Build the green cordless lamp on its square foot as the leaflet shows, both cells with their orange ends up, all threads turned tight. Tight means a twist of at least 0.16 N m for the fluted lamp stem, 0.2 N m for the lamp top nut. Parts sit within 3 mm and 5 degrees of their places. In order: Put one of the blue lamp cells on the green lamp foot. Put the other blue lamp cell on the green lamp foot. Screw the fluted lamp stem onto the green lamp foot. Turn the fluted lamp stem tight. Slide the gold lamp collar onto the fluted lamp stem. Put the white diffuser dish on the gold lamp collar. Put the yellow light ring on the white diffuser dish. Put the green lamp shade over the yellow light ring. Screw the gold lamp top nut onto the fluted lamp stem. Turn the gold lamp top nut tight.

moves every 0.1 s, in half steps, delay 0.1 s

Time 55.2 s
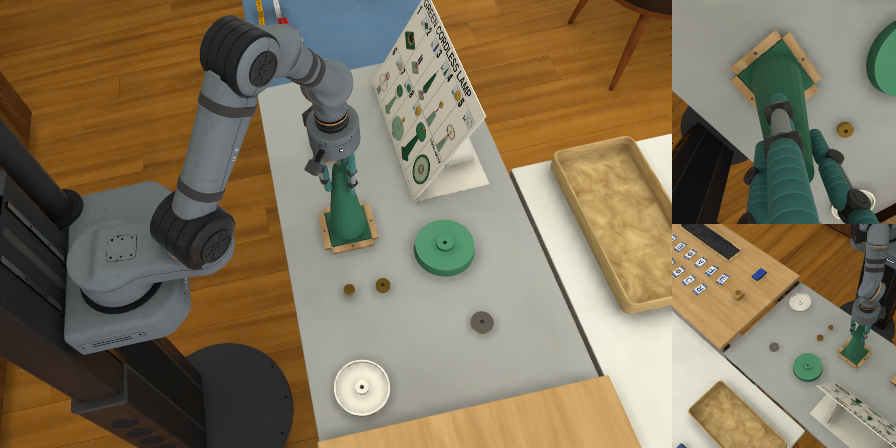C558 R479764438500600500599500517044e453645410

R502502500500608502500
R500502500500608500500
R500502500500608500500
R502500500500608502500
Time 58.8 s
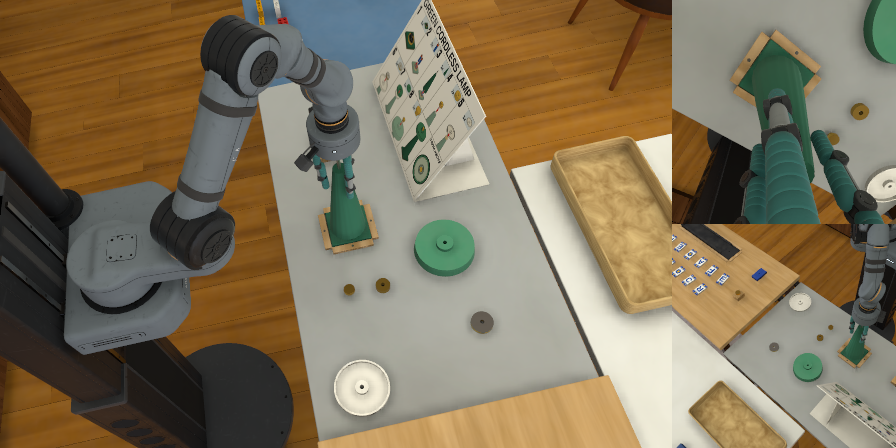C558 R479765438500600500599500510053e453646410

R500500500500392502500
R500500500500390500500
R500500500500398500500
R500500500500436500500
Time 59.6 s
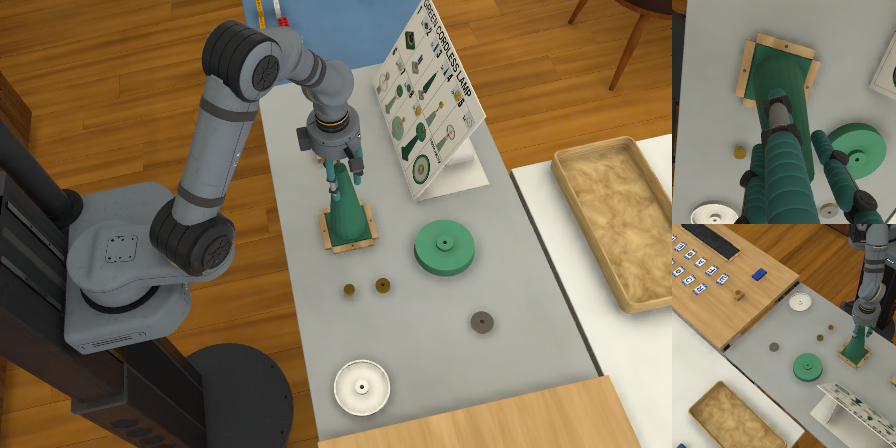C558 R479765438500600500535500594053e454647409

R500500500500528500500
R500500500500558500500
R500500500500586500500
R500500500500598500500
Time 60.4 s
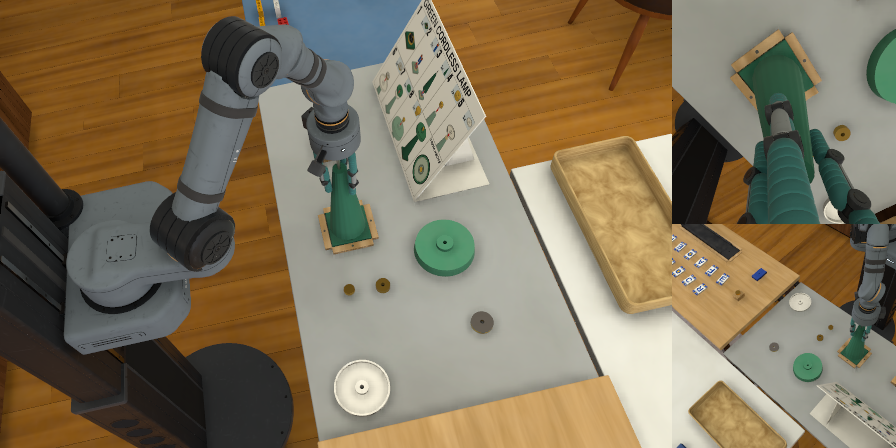C558 R479765438500600500597500523044e454646410

R502500500500602500500
R502500500500602500500
R500500500500602500500
R500500500500602500500
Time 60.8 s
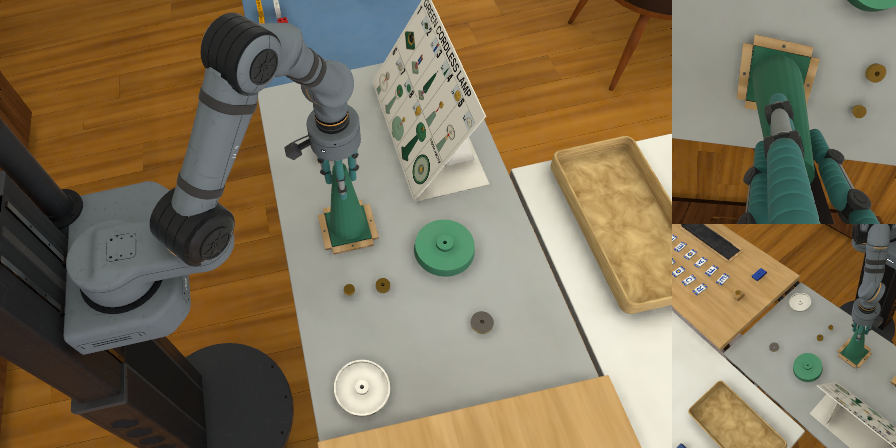C558 R479765438500600500586500449044e453645411

R502500500500602500500
R502500500500602500500
R500500500500600500500
R500500500500600500500
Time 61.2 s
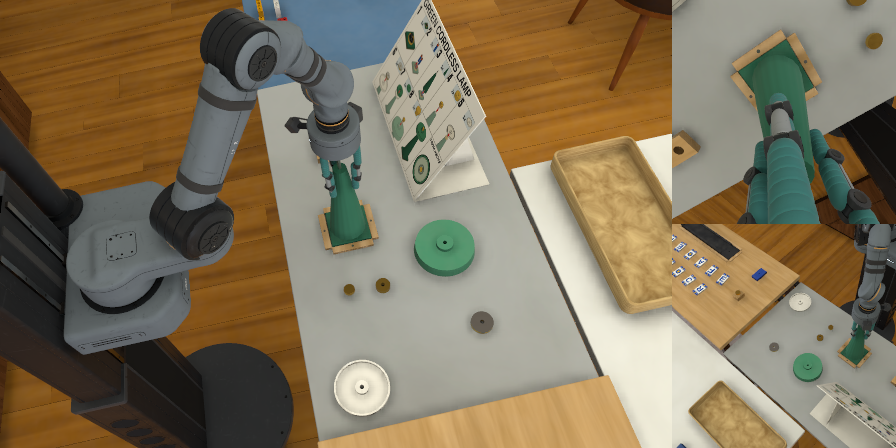C558 R479765438500600500526500404044e453645412

R500500498500600500500
R500500500500600500500
R502500500500602502500
R502500500500602502500
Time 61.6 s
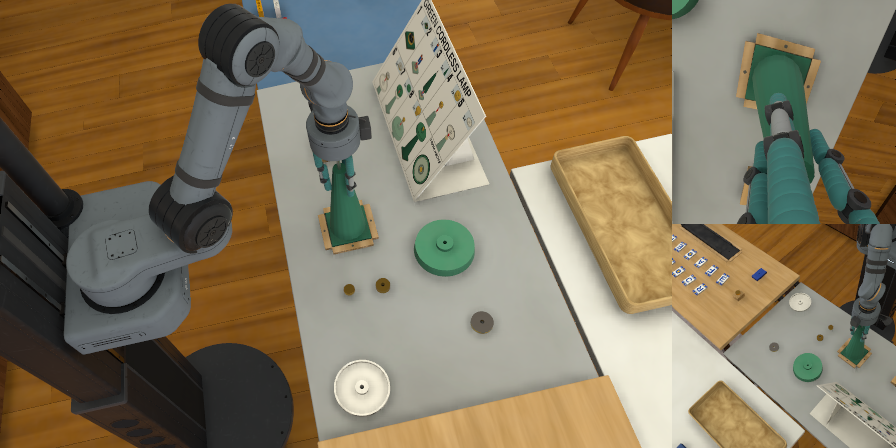C558 R479765438501600500453501412044e453644414

R500500500500602500500
R498500500500602500500
R500500500500598500500
R500500500500582500500
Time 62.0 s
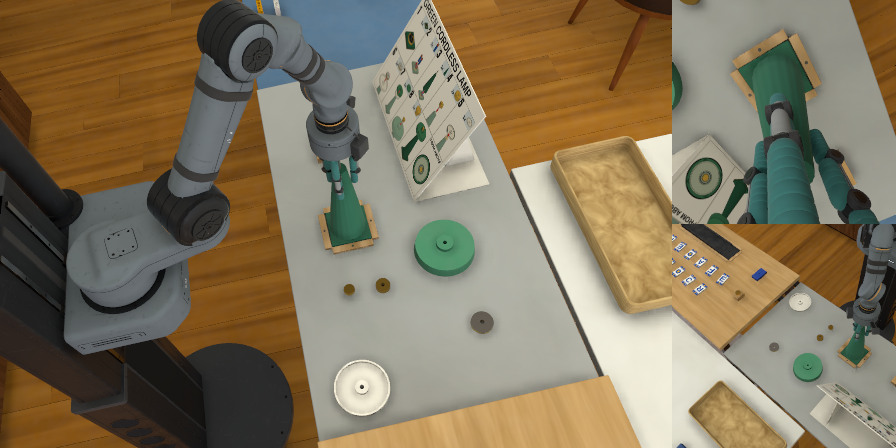C558 R479765438500600500405501469044e452644416

R500500500500564502500
R500500500500544502500
R500500500500528500500
R500500500500514500500
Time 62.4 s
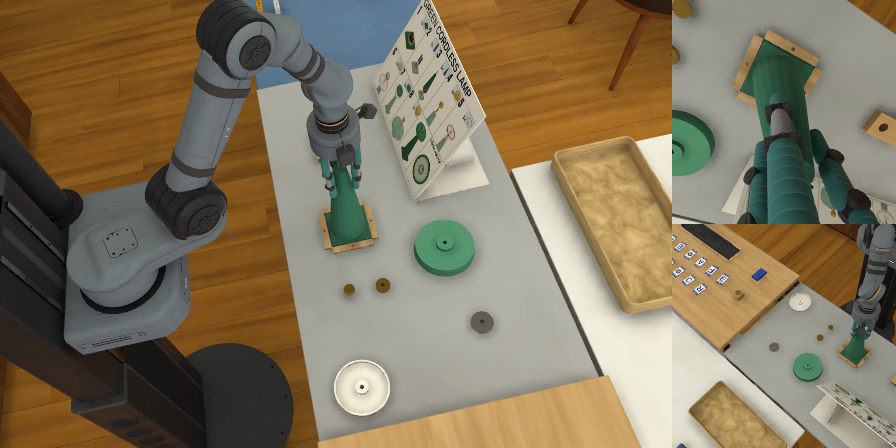C558 R479765438500600500402500519044e452643417

hold
hold
R500500500500514500500
R500500500500526500500
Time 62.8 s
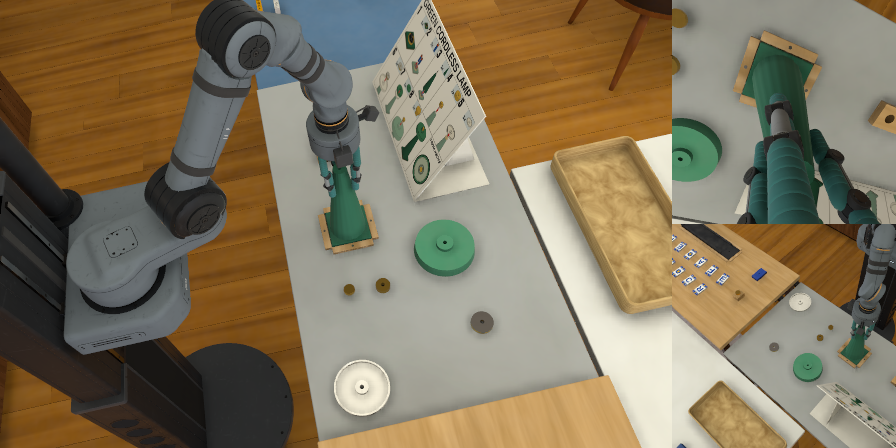C558 R479765438500600500403500524044e452643417

R502500500500526502500
R502500500500520502500
R500500500500512500500
hold
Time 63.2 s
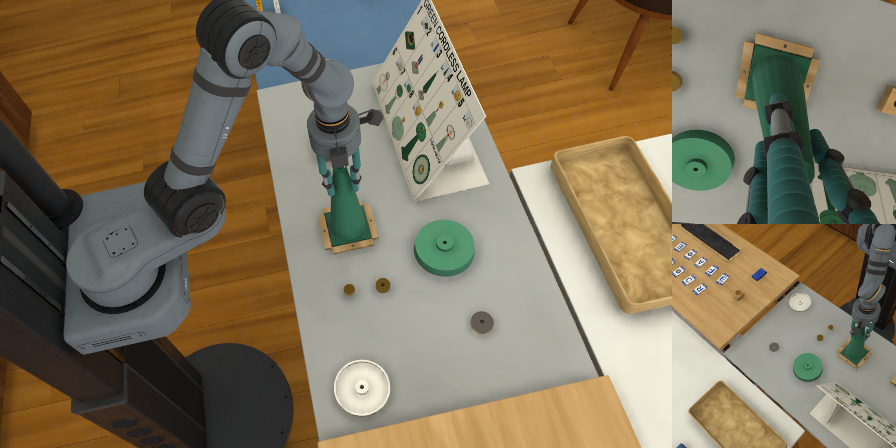C558 R479765438500600500408500540044e452643418

hold
hold
hold
R502500500500502500510
hold
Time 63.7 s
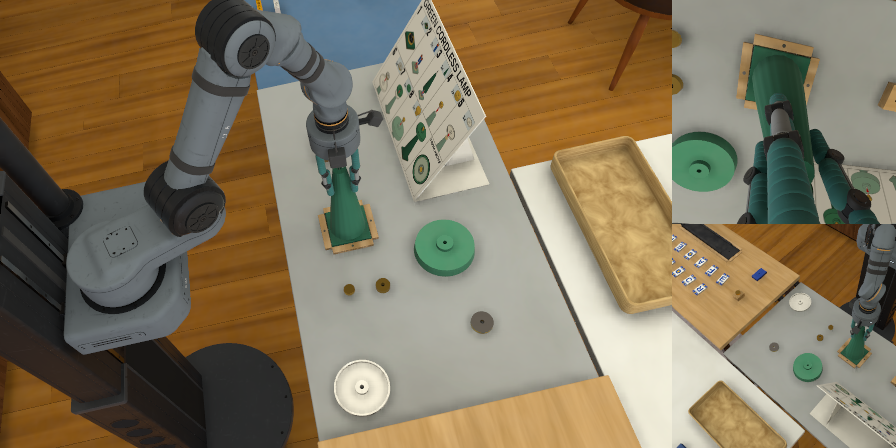C558 R479765438500600500409500542044e451643418

hold
hold
R498496500
R498474500
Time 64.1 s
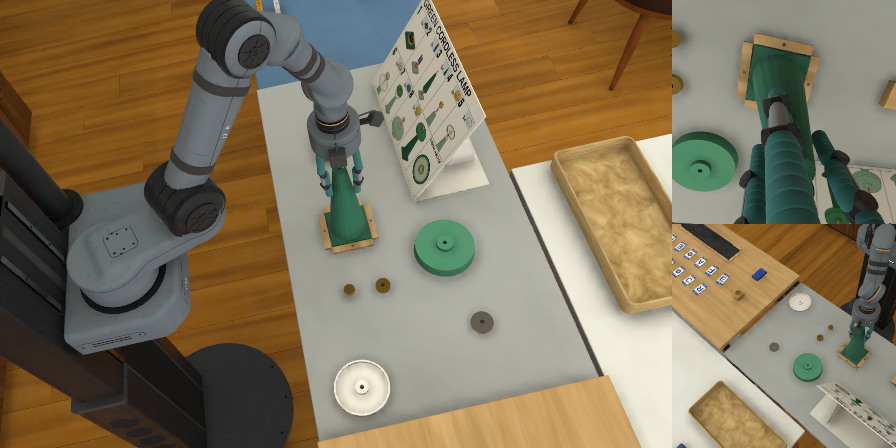C558 R479765438500600500409500542054e451643418

R498450500500500500495
R500422500
R500406500500500502500
R500406500
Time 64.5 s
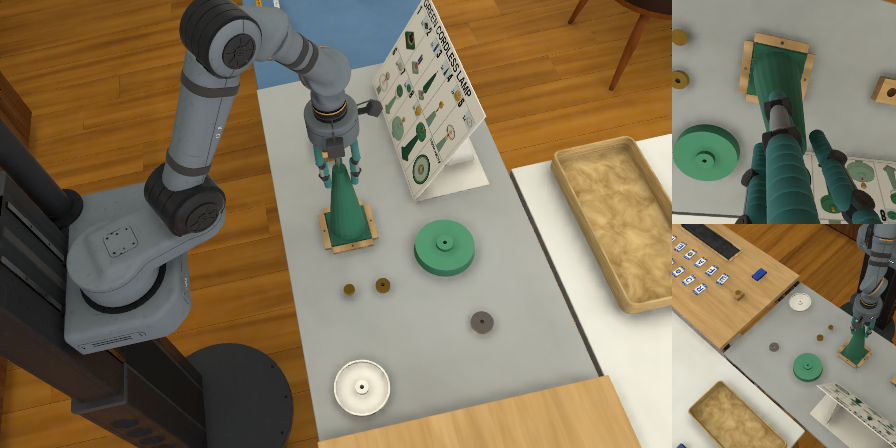C558 R479755438501600500409501542049e446639413

R500418500
R504440499
R509466495500496502500
R524504487500488500500
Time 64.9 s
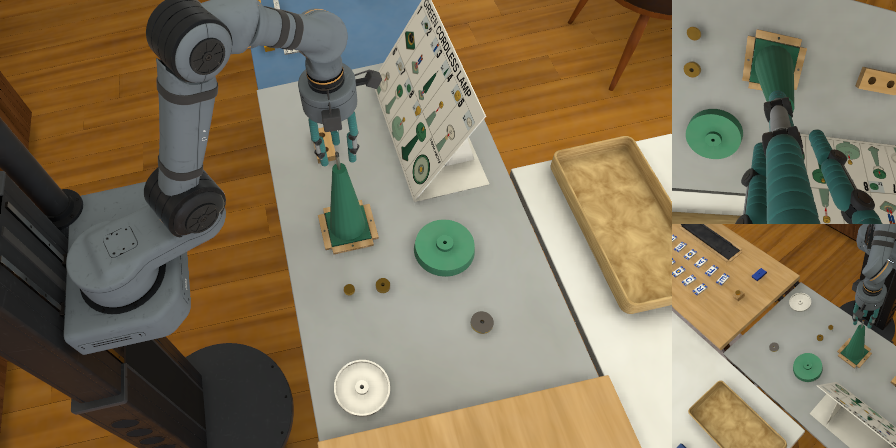C558 R479737438500600500410500543049e439634407

R541538480500480500500
R553562470500474502500
R559576460500470500500
R552582451500468498500
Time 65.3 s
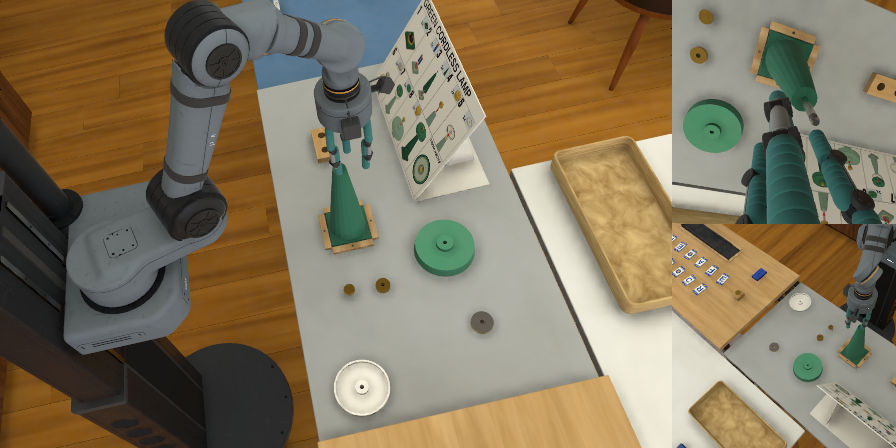C558 R487743434499600500405499530049e446637407

R539584445500468498500
R523586439500468498500
R512586435500468498500
R504586434500468498500
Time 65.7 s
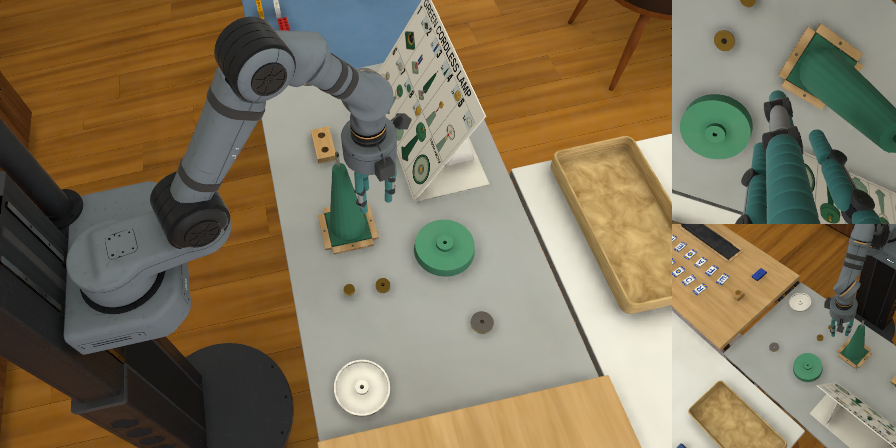C558 R495762422499600499400499506049e460644405

R502586434500468498500
R502586436500468498500
R503586438500470500500
R504580444500472500500
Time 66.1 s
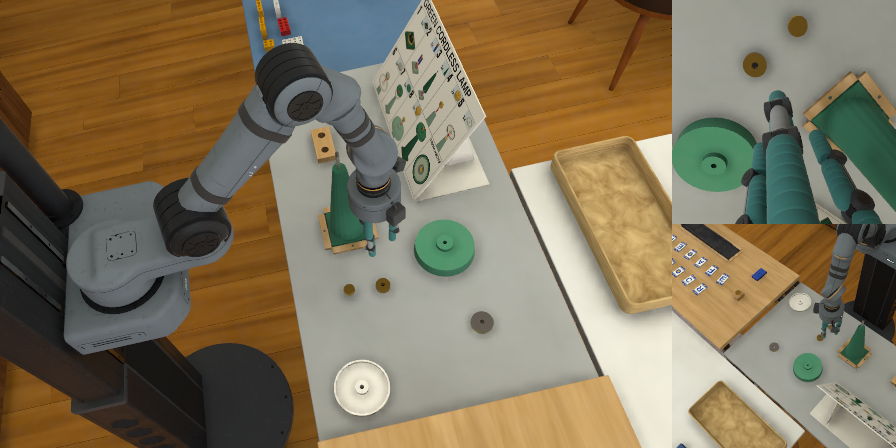C558 R496781408500600499402500482049e473654400

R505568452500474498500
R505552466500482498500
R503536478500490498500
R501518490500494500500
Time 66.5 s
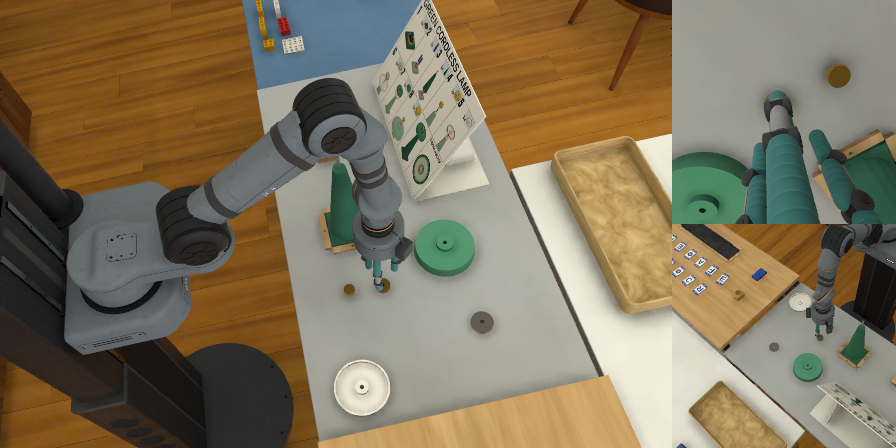C558 R497796398499600500407499464049e483665395

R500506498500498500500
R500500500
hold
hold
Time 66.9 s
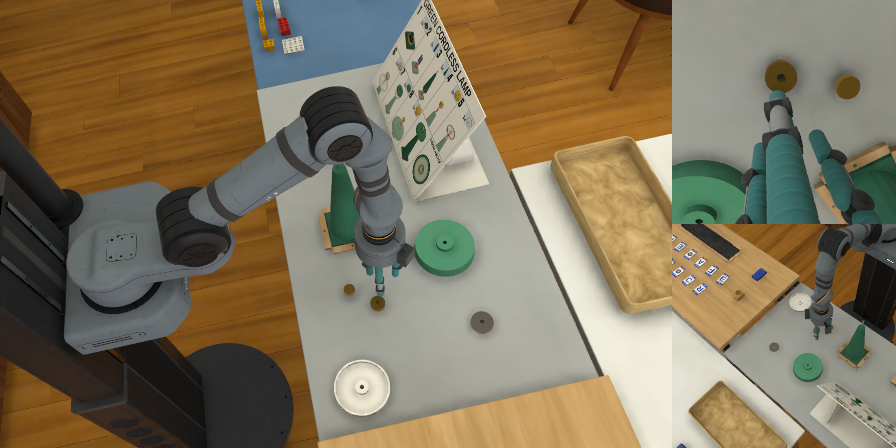C558 R497798397500600500408500462049e484667394

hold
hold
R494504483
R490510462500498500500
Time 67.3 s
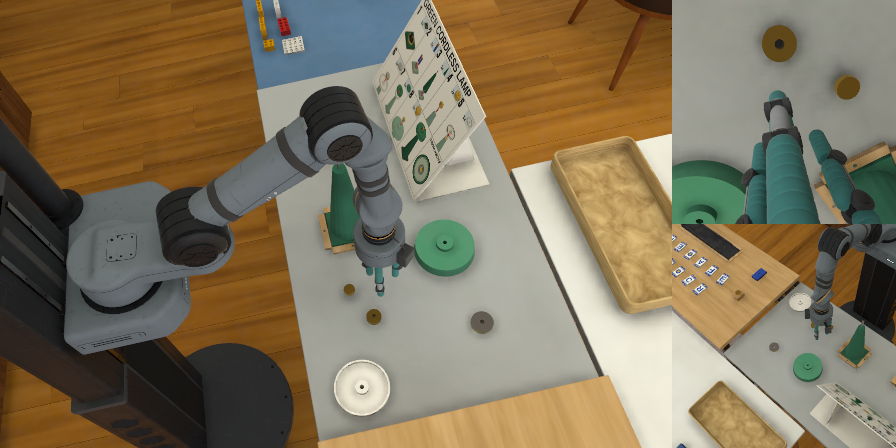C558 R497798397500600500408500462049e484667394

R485514449
R486514447500498500500
R485514451
R486514455498498500500
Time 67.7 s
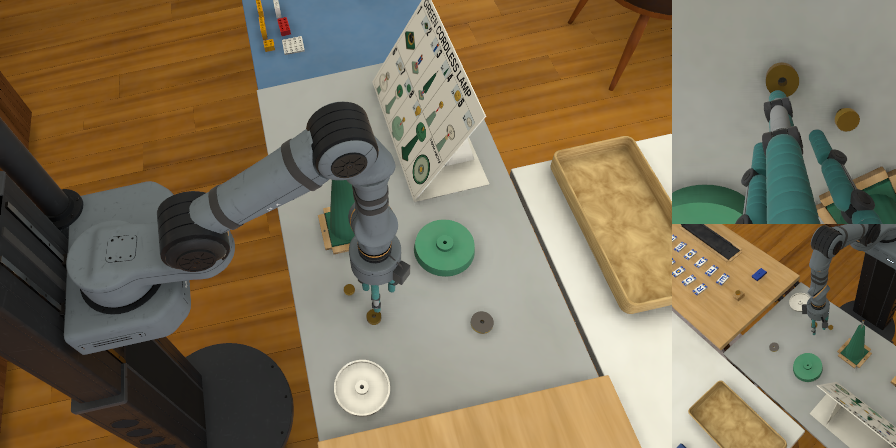C558 R494801387500600500408500461049e486669386

R489516464
R491520476500498500500
R496524489
R498524498500498500474
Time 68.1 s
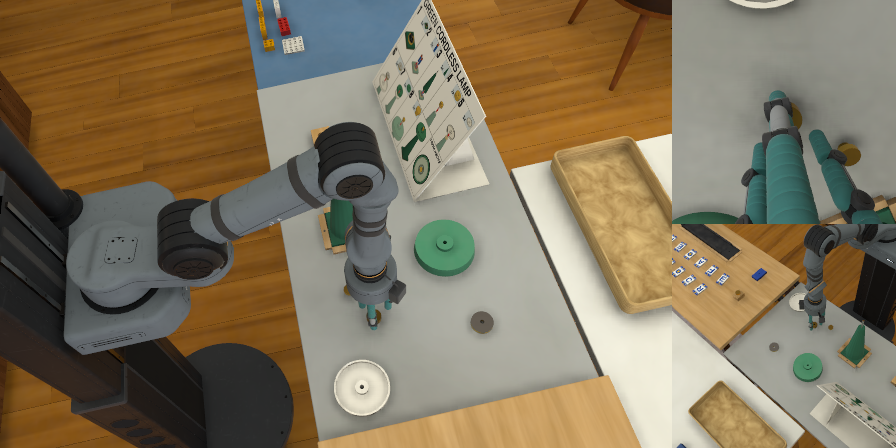C558 R492805379500600500409500459049e489672380

R500516500
Re445512477
R500500500500502500500
Re443506477
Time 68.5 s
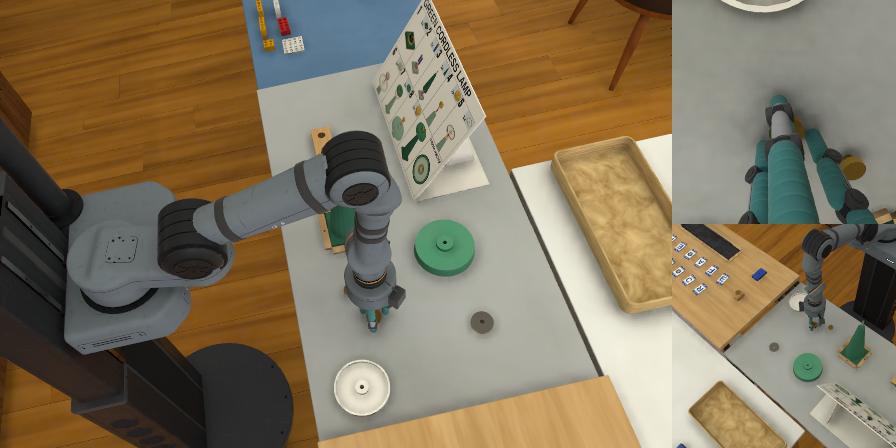C558 R492808379500600500409500459037e490675380

hold
hold
R500484502
R499466508500500500490
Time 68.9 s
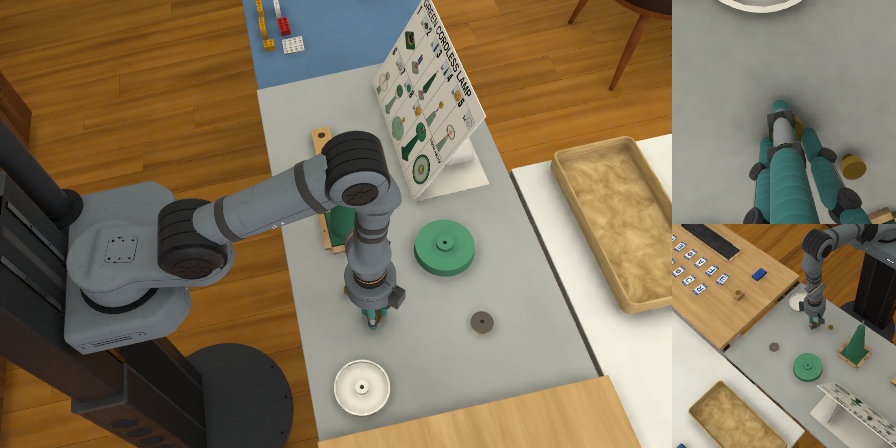C558 R492808379500600500409500460030e490675380

R495448521
R491436535
R490438537
R491446531
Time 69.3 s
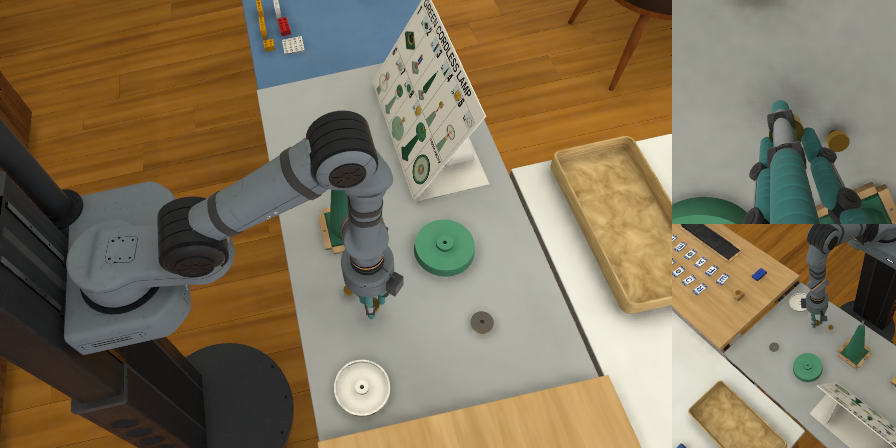C558 R491798383500600500409500459030e485665383

R494450527
R494446529
R490428537e443442530
R487410547
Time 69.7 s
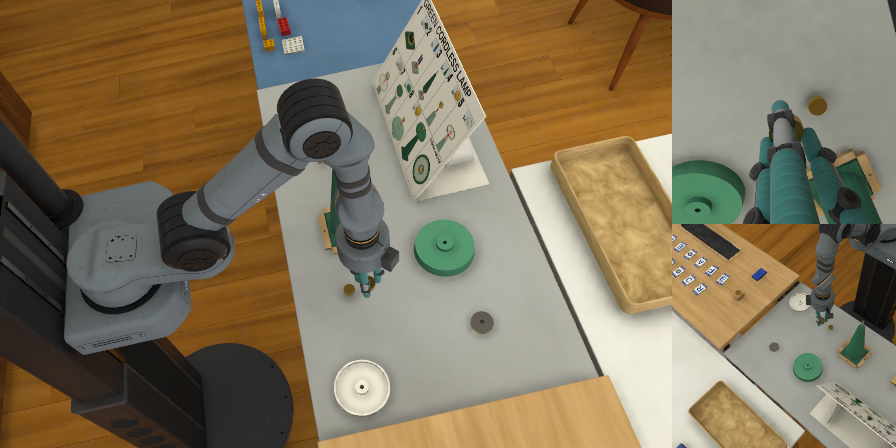C558 R489786390500600500409500459030e477654388

R486402551
R487400549
R489400549
R488404553
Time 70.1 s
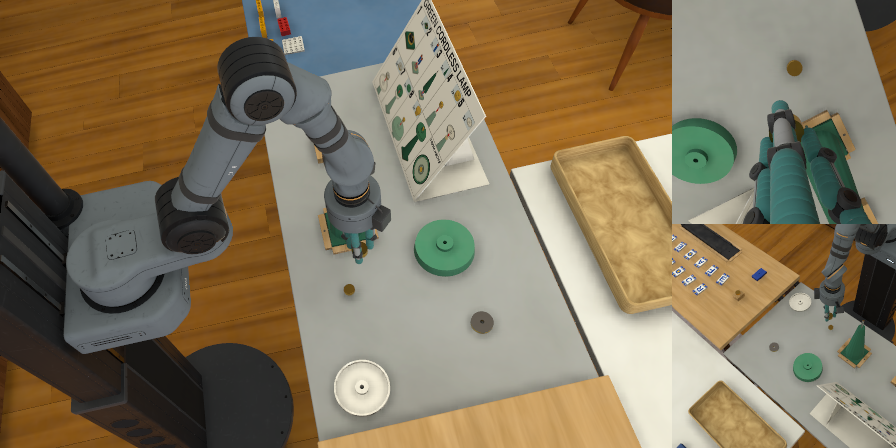C558 R487765400501600499409500460030e458640393

R487404557
R487406559
R486410565
R485420573
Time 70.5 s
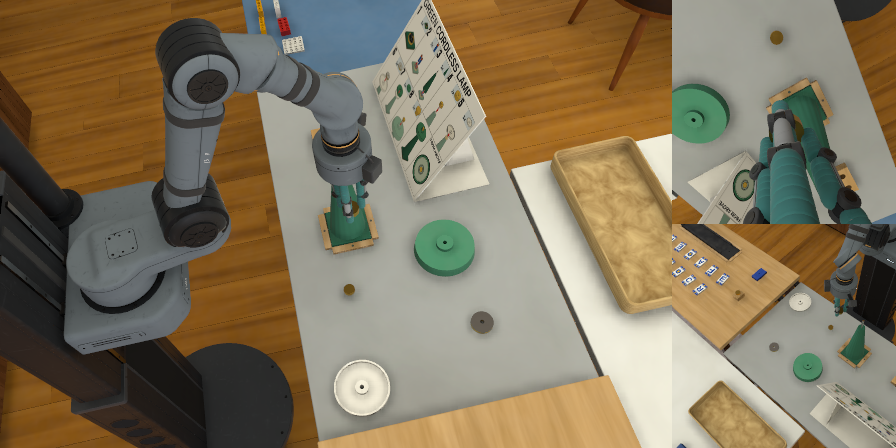C558 R484744412501600499409500460030e442633394

R483438584
R482462590
R485486583
R490506565
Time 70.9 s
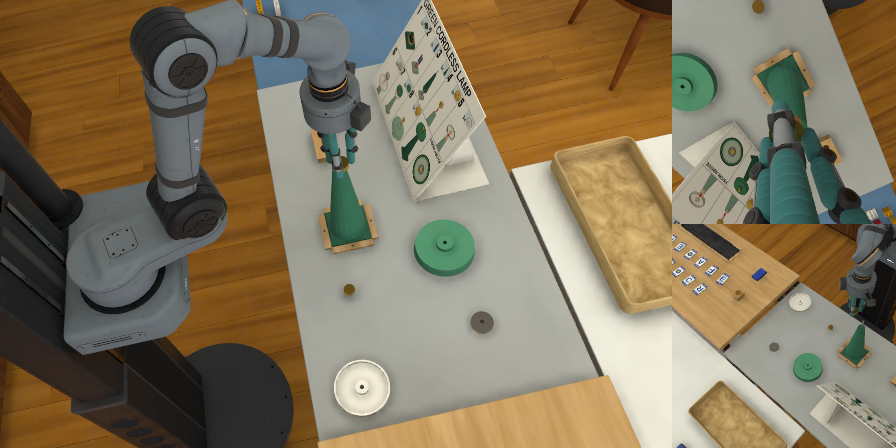C558 R480730428500600499408500460030e435632401

R494518540
R498520516
R499512504
hold
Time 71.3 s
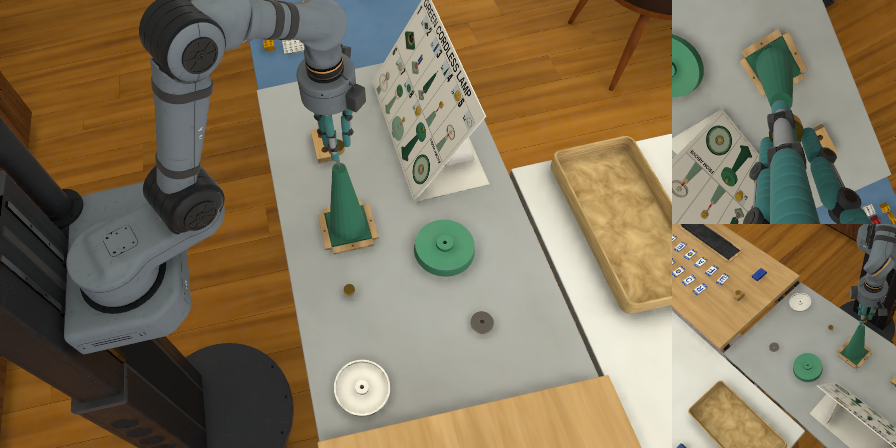C558 R479733438500600499409500460030e437633407

hold
R500500500
R500502500
R500504500
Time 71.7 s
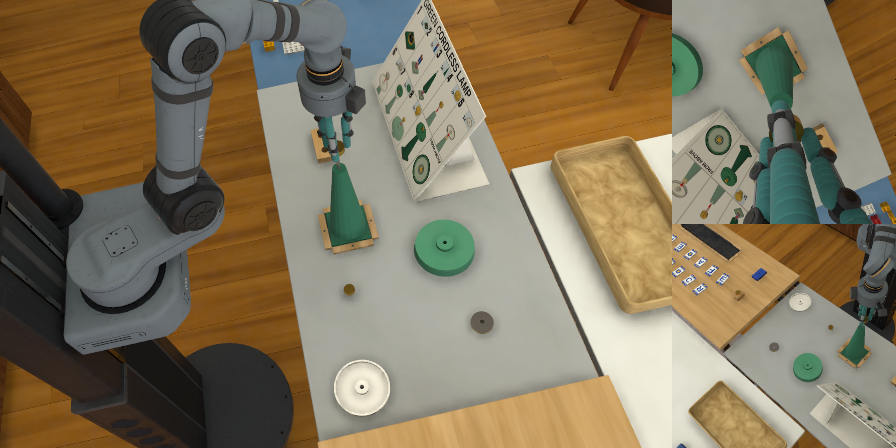C558 R479734438500600500409500460030e437634407

R500506500
R500508500
R500510500
R500510500
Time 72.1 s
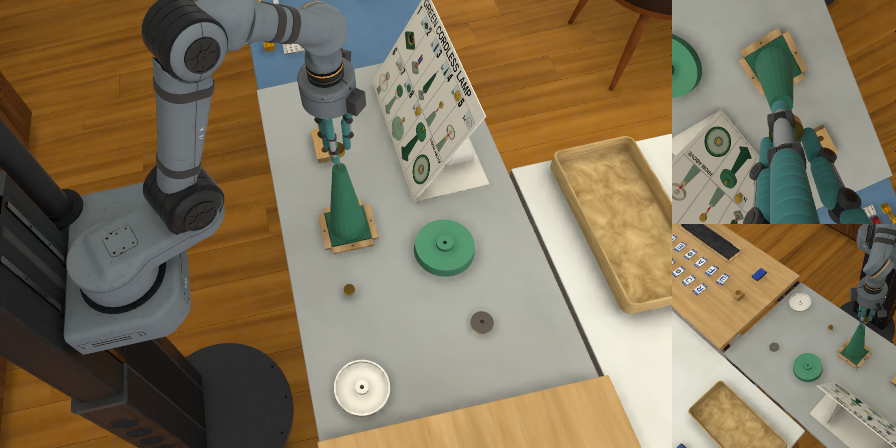C558 R479735438500600500408500460030e437634407

R500510500
R500510500
R500510500
R498508500
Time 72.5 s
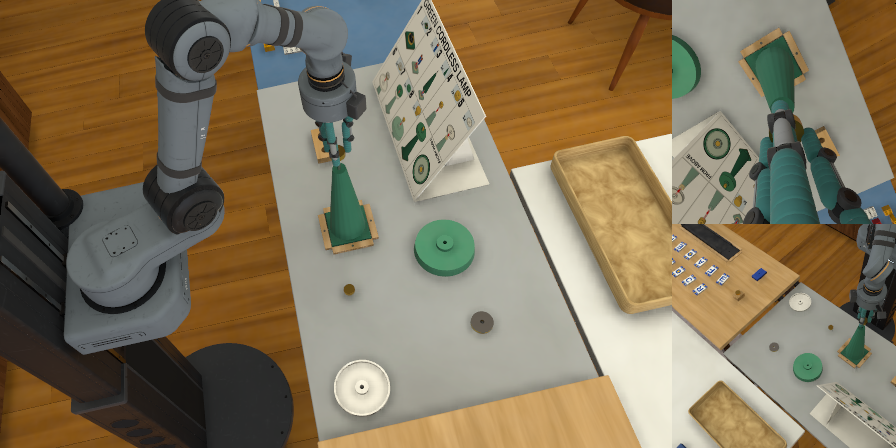C558 R479738438500600499409500460030e438634408

hold
R500500500
hold
hold
R500518500
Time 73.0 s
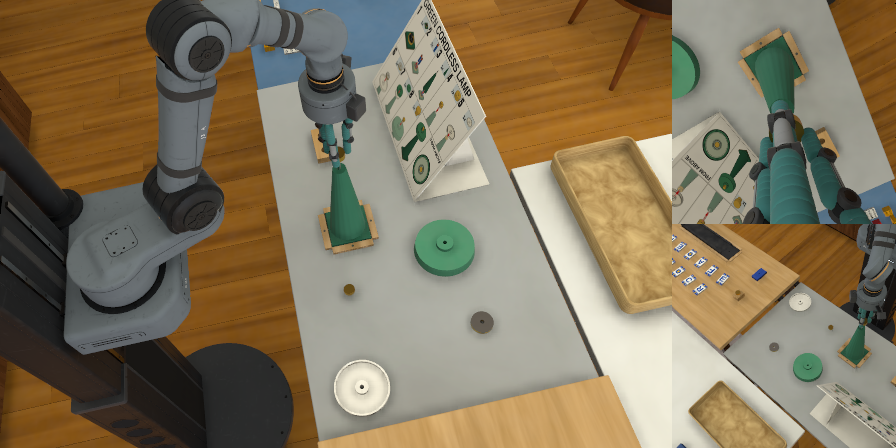C558 R479739438500600500409500460030e438634408

R500534500
R500538500
R500532500
R500526500
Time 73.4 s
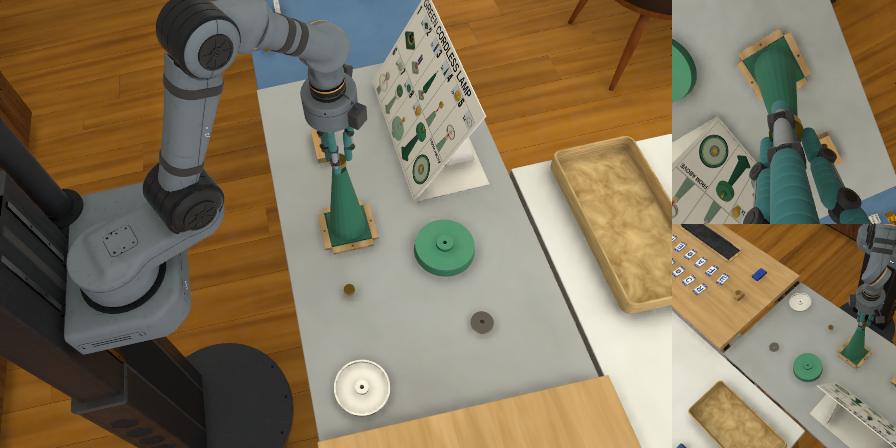C558 R479745438500600499409499460030e441636410

R500518500
hold
R500502500
hold
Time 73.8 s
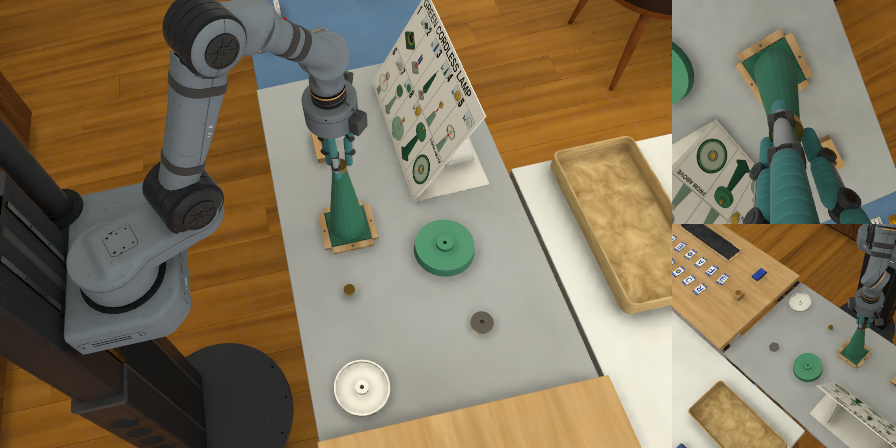C558 R479749438500600500409500460030e443637412

hold
R500500500500500500513
hold
hold
hold
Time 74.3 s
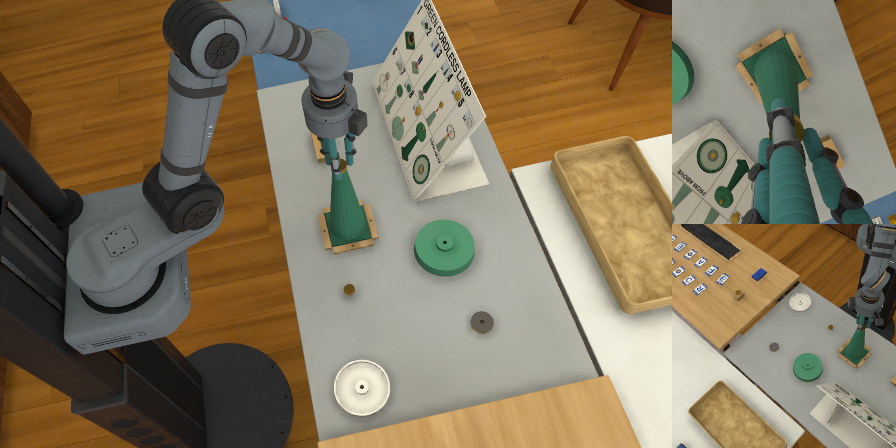C558 R479749438500600500409500460037e443637412

hold
hold
R500488500
R500464500
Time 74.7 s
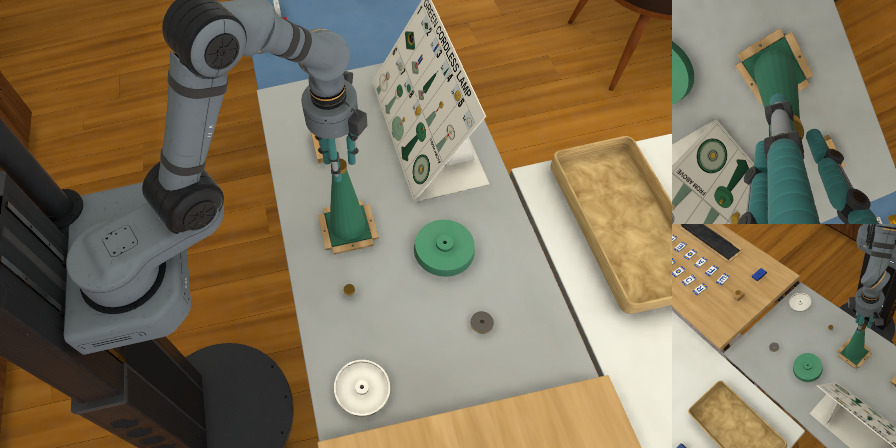C558 R479748438500600500409500460043e443637412

R500446500
R500440500
R499454492
R499480480
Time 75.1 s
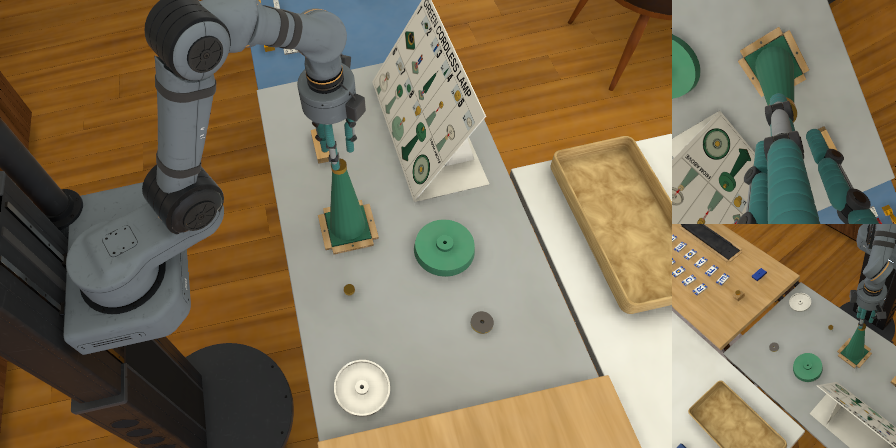C558 R479737438501600500409500460043e438634408

R498508459
R497528437
R496540420
R495548410
